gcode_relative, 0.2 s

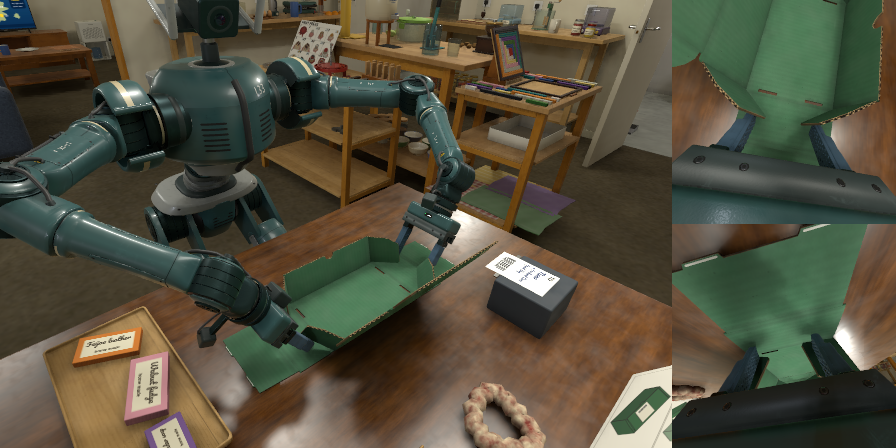R 510 -156 778, 2 57 -82, -100 6 2, 74. L 528 153 781, -1 -57 -82, -100 5 -3, 74. Base. Camera 911 -438 1314, -61 58 -54, 68 73 2

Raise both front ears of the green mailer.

T1 G91 G1 X-1.4 Y7.0 Z2.7 A-6.2 B0.8 C0.4 S60.2
T2 G91 G1 X-3.1 Y-10.2 Z2.3 A5.7 B-0.3 C0.0 S60.2
